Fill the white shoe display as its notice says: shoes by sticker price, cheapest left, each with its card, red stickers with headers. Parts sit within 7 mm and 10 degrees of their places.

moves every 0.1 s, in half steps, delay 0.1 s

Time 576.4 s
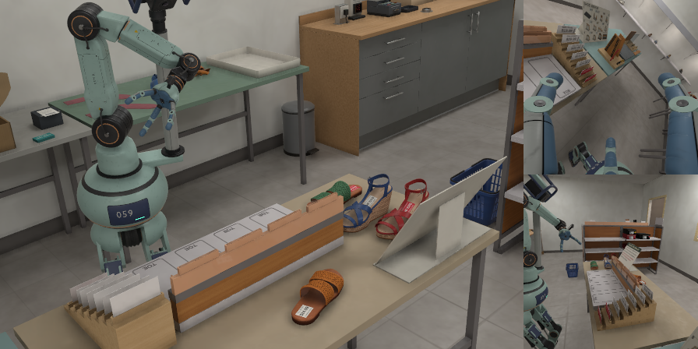C525 R401657701453543423412487546142t500418647i571541647m429541647e355589753

hold
B504501505
B513504518
B526508534
B538511548
B547514560
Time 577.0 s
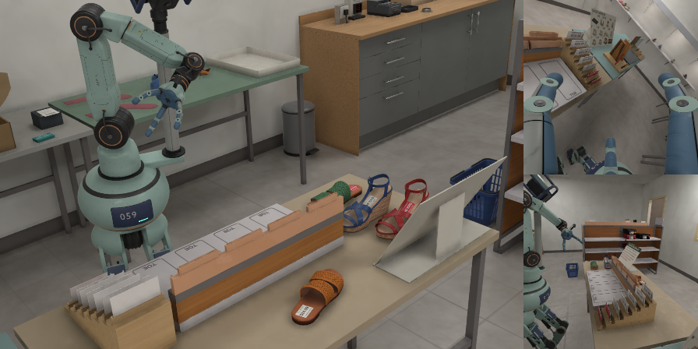C525 R410657698459543419409487539142t500418647i571541647m429541647e358589748

B550517566
B550517567
B547515562
B540513553
B529510539
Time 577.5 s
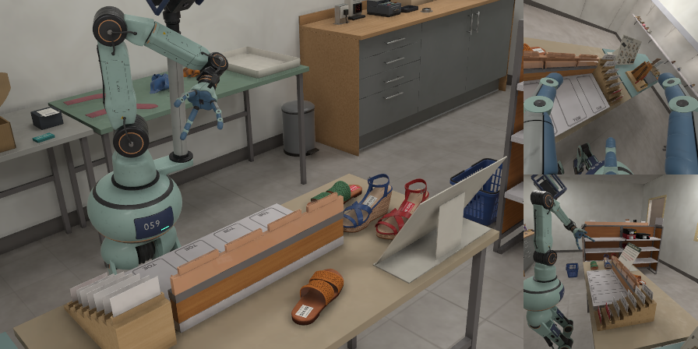C525 R441657690479543412402486516142t500418647i571541647m429541647e379589727

B516505522
hold
hold
hold
hold
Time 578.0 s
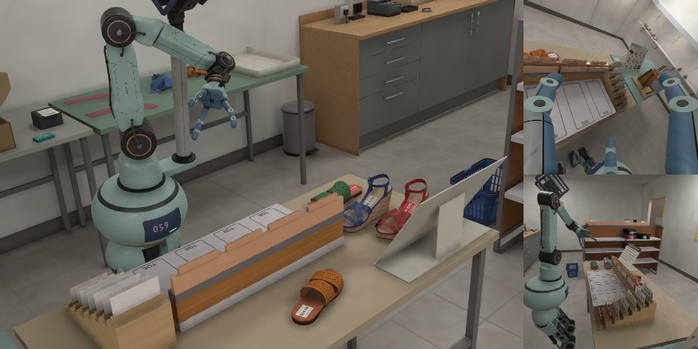C525 R448657690484543411401487511142t500418647i571541647m429541647e386589722

hold
hold
hold
R528508504507506498500t500503500i497498500m503498500
R562518510516514494500t500509501i494497501m506496501
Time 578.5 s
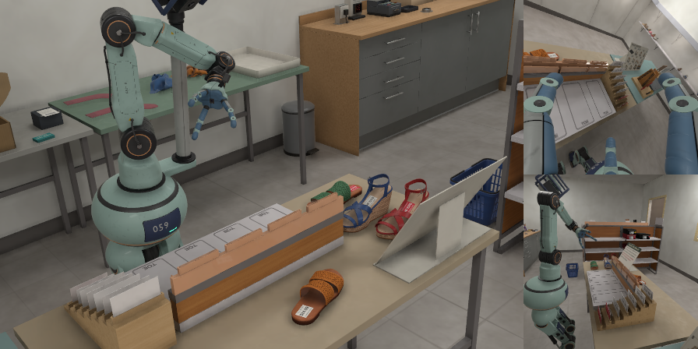C525 R449657690484543411402487511142t500418647i571541647m429541647e386589722

R593534517526520491500t500510503i487493504m513493504
R608550522533522489500t500502499i498499499m502499499
R608560522537524486500t500500498i499500498m501500498
R606566523541524483500i501501498m499501498
R605570525539520480500t500503500i499499499m501499499
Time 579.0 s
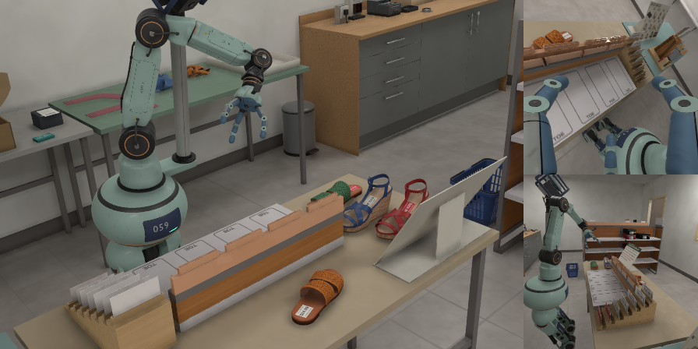C525 R478672697472571435405491531130t500426646i563537647m437536647e416594726

R605572527538520478500t500512502i485491502m515491502
R604570529538520478500t500526502i467480500m533481500
R606566529538520476500t500499499i503501499m497502499
R607562527537520473500
R607562525538520471500t500486498
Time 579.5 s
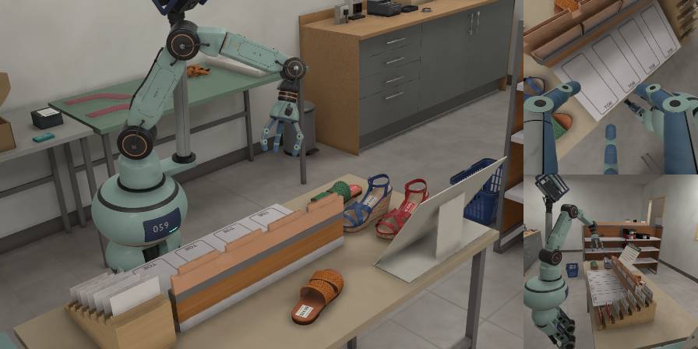C525 R507691705479593469412496547111t500434647i554531648m446531648e438605724

R610558524538520471500
R613554521536522471500
R615550519534524468500
R618548516535524467500
R617546512533524466500
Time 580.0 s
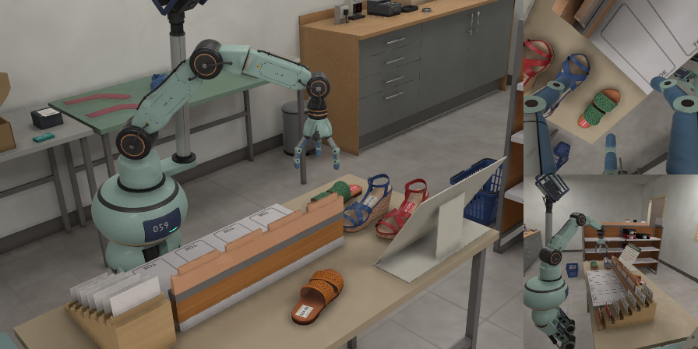C525 R536705711499600500422499563126t500429646i561535646m438536646e452617720

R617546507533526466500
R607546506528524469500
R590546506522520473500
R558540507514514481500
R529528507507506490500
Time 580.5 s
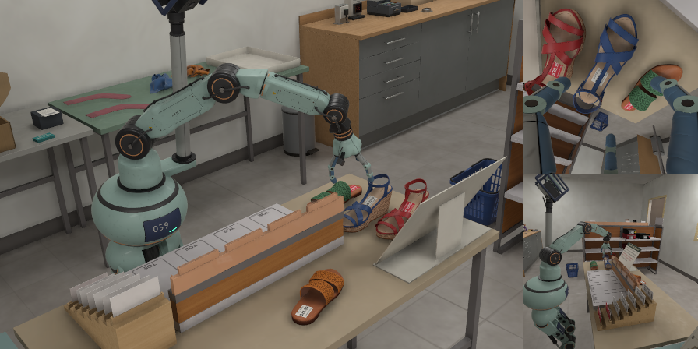C525 R564718714526594522437499578126t500429646i562535646m438536646e465635714

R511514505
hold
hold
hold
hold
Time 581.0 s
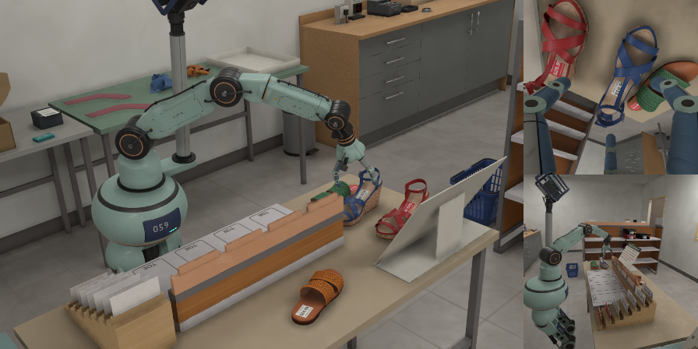C525 R567720715529593523438500579126t500429646i562535646m438536646e466638714

R510524515
R520550531
R526570533
R529576527t500508500i494497500m506497500
R527574522t500514500i489494500m511494500
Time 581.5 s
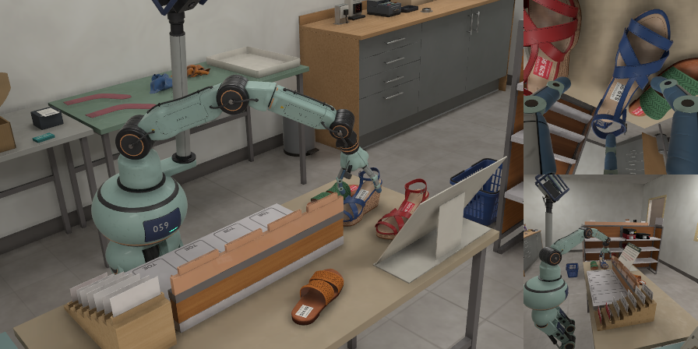C525 R571732720529593523438500579125t500429646i561535646m439536646e470645716

R523564519i489494500m511494500
R520560516i486491502m511493500
R522568517502500494500t500503500i483490503m511493500
R523564515t500503500i481489505m511494500
R523560515t500505500i480489506m511494500
